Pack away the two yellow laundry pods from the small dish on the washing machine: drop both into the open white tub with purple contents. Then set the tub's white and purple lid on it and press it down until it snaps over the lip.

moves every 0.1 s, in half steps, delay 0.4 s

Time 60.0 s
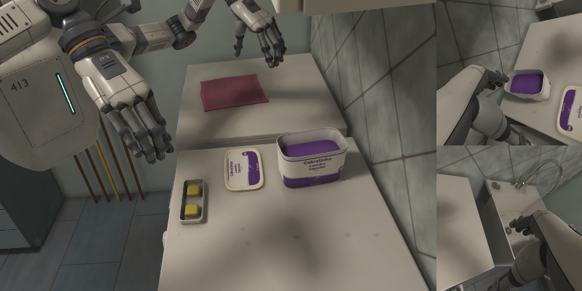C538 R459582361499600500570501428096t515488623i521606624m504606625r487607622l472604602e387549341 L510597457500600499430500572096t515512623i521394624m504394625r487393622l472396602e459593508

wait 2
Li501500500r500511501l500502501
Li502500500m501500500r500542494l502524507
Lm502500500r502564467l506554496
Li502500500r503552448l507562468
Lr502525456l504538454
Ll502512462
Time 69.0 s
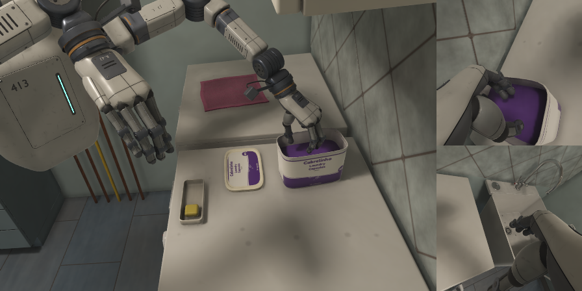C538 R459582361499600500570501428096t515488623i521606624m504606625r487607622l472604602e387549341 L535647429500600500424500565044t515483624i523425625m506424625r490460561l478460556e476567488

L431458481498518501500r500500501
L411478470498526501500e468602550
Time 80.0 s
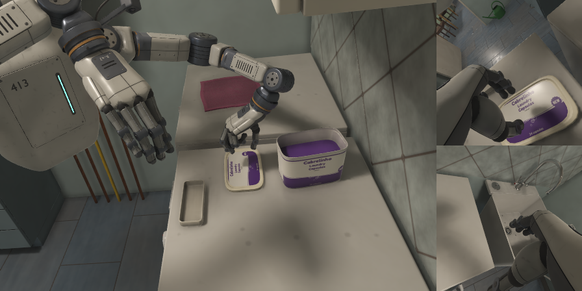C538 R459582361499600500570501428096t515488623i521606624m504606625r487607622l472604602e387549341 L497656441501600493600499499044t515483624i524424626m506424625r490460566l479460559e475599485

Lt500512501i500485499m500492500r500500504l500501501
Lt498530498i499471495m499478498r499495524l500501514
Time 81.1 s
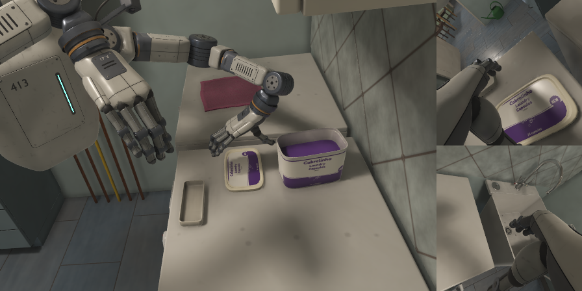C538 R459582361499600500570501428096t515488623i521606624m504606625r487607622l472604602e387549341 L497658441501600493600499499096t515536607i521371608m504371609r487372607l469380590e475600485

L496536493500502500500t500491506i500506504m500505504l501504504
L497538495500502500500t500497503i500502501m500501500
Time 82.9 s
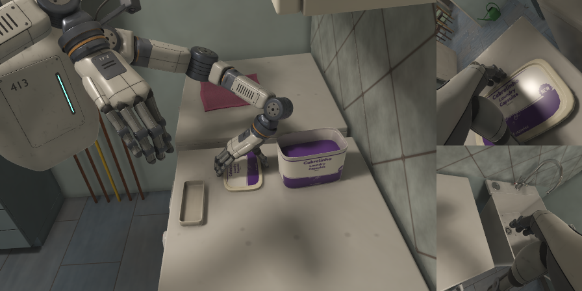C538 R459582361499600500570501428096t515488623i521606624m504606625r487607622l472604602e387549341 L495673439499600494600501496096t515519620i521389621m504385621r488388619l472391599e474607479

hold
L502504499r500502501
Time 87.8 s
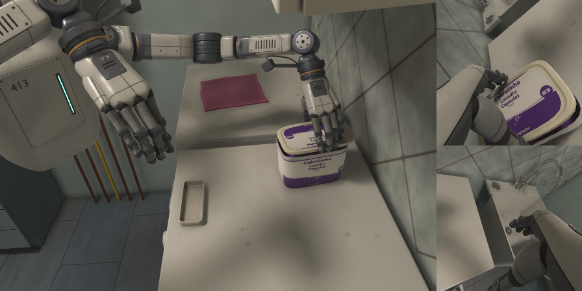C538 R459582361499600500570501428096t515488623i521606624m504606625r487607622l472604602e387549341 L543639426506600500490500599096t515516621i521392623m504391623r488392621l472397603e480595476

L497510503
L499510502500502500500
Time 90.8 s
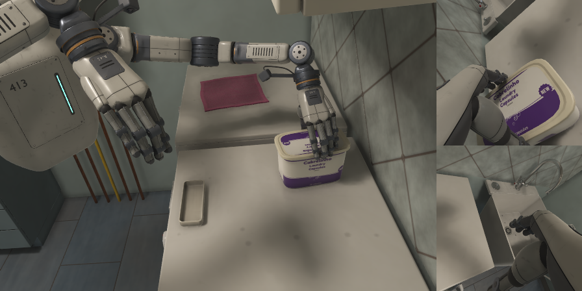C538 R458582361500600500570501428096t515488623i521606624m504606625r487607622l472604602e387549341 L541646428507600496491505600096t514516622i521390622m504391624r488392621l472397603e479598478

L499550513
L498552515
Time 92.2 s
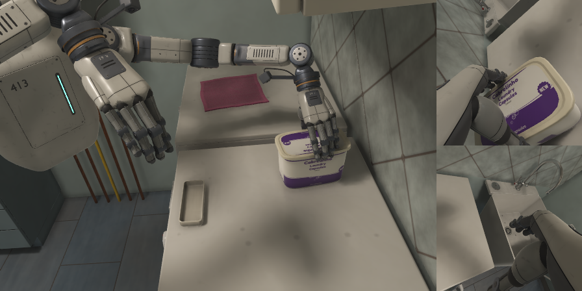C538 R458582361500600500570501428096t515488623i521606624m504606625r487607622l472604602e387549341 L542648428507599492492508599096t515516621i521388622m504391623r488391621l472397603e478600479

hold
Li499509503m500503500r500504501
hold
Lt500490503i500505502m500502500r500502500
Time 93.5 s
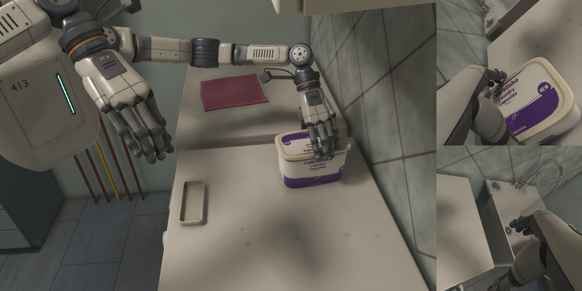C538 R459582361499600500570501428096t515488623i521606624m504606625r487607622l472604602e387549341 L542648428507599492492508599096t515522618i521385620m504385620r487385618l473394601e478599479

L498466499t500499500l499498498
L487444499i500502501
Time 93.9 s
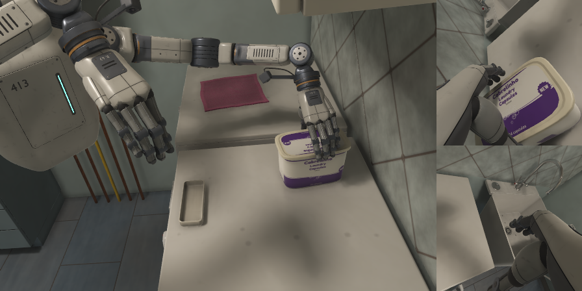C538 R459582361499600500570501428096t515488623i521606624m504606625r487607622l472604602e387549341 L542647428507599493492508599096t515523617i521382617m504384619r487383616l472388597e478599479

L443454511500500500500
L444468509l500500501
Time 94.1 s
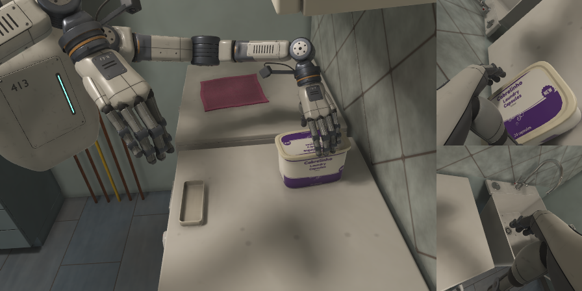C538 R459582361499600500570501428096t515488623i521606624m504606625r487607622l472604602e387549341 L542642428507600494492507599096t515522617i521385618m504384619r487383616l472388596e478598479

L454478506
L466484503
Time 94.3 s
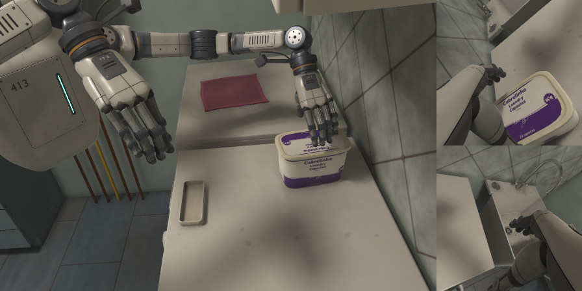C538 R459582361499600500570501428096t515488623i521606624m504606625r487607622l472604602e387549341 L538635429507600494492507599096t515522617i521385618m504384619r487383616l472387596e478595483

L478490502
hold
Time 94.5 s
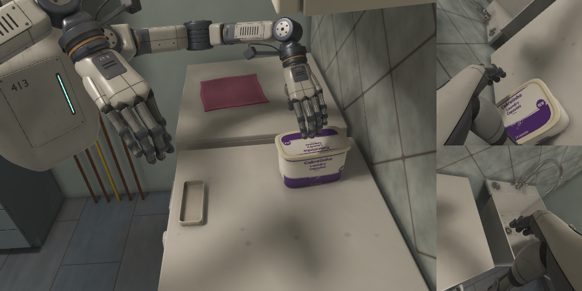C538 R459582361499600500570501428096t515488623i521606624m504606625r487607622l472604602e387549341 L532630430507600494491507599096t515522617i521385618m504384619r487383616l472387595e474591491

hold
hold
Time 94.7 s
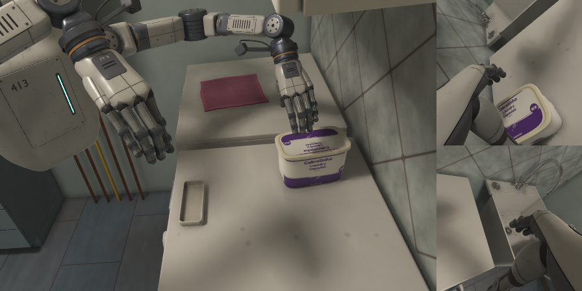C538 R459582361499600500570501428096t515488623i521606624m504606625r487607622l472604602e387549341 L527628431507600494491507599096t515522617i521385618m504384619r487383616l472387596e472585497

hold
hold
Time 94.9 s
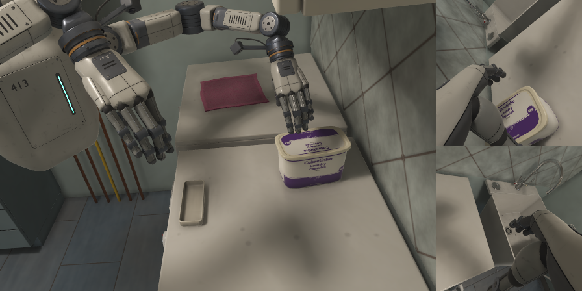C538 R459582361499600500570501428096t515488623i521606624m504606625r487607622l472604602e387549341 L525627431507600494491507599096t515522617i521385618m504384619r487383616l472387596e470580499

hold
hold
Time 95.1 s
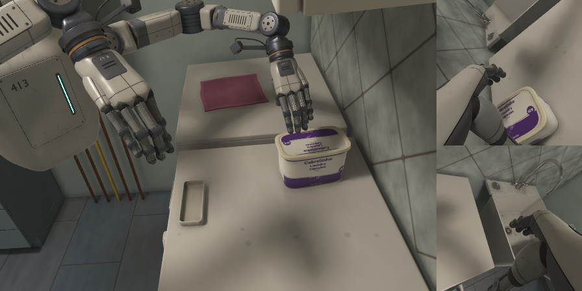C538 R459582361499600500570501428096t515488623i521606624m504606625r487607622l472604602e387549341 L525627431507600494491507599096t515522617i521385618m504384619r487383616l472387596e470580499

hold
hold
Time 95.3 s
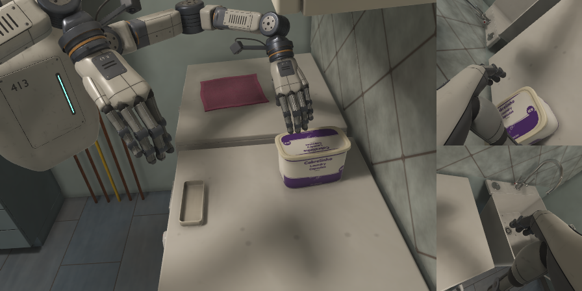C538 R459582361499600500570501428096t515488623i521606624m504606625r487607622l472604602e387549341 L525627431507600494491507599096t515522617i521385618m504384619r487383616l472387596e470580499

hold
hold
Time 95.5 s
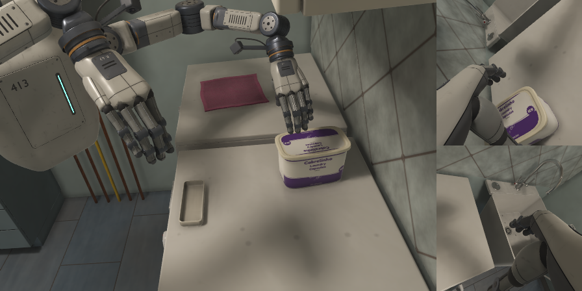C538 R459582361499600500570501428096t515488623i521606624m504606625r487607622l472604602e387549341 L525627431507600494491507599096t515522617i521385618m504384619r487383616l472387596e470580499

hold
hold
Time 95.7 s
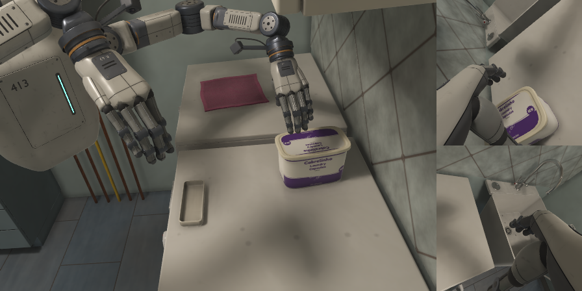C538 R459582361499600500570501428096t515488623i521606624m504606625r487607622l472604602e387549341 L525627431507600494491507599096t515522617i521385618m504384619r487383616l472387596e470580499

done
